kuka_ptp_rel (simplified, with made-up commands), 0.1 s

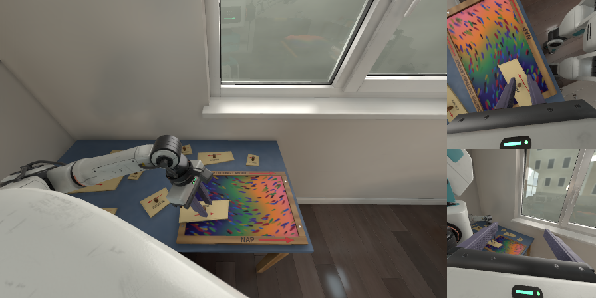R joints 88 133 -67 110 -3 80 -64, 254 -394 519, 58 80 -13, 80 -59 -8, 128. L joints 19 56 -36 133 -115 87 -24, 315 187 74, 4 -28 -96, -99 -17 1, 32. Torso joints 392. Base. Head 26 46. Camera 142 36 583, 62 31 -72, 44 -90 0

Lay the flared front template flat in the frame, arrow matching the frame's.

L: PTP_REL {A1 -0.33, A2 0.14, A3 0.24, A4 0.22, A5 -0.59, A6 -0.02, A7 1.86}
